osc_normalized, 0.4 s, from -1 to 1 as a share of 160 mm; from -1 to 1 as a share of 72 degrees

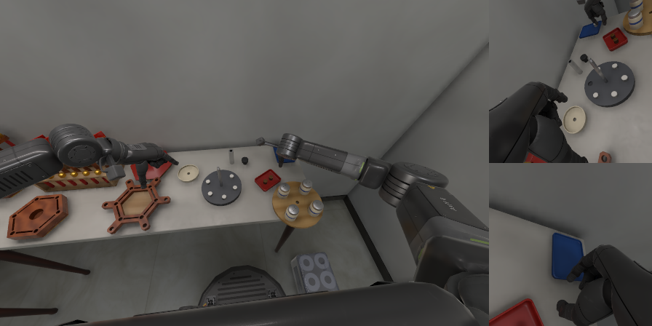R 549 -221 59, 0 0 -100, 90 -43 0, 17, tips 15 24 124, 15 70 126, 7 43 74, -10 40 66, -21 39 60. L 422 225 203, 0 0 -100, -69 72 0, 72, tips 15 12 123, 15 -106 124, 6 -44 75, -10 -40 66, -22 -39 60. Base. Head -6 50. Camera 73 -7 654, 63 -6 -78, -10 -99 0

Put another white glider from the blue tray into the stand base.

[0.222, -0.253, -0.045, 0.004, -0.002, -0.205, 0.63, 0.000, 0.000, 0.000, 0.000, 0.000, 0.000, 0.000, 0.000, 0.000, 0.000, 0.000, 0.000, 0.000, 0.000, 0.000, 0.002, 0.001, -0.001, 0.000, 0.000, 0.000, -0.51, 0.000, 0.000, 0.000, 0.000, 0.000, 0.000, 0.000, 0.000, 0.000, 0.000, 0.000, 0.000, 0.000, 0.000, 0.000, 0.000, 0.000, 0.000, 0.000, 0.000]
